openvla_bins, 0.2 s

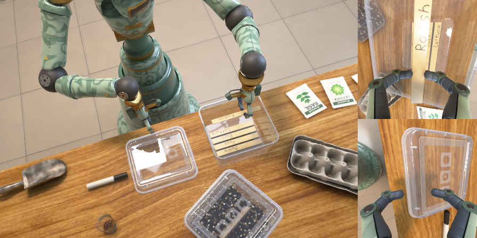R -87 27 1079, 36 67 65, 24 61 -76, 34, tips 0 -23 85, 0 22 85. L 190 -16 992, -1 72 69, -25 -67 70, 14, tips 0 14 85, 0 -11 85. Camera 1012, -8 -47 -88

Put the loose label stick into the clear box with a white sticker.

128 128 128 128 128 128 104 128 128 128 128 128 128 130 136 138 133 126 129 0 128 128 128 128 128 128
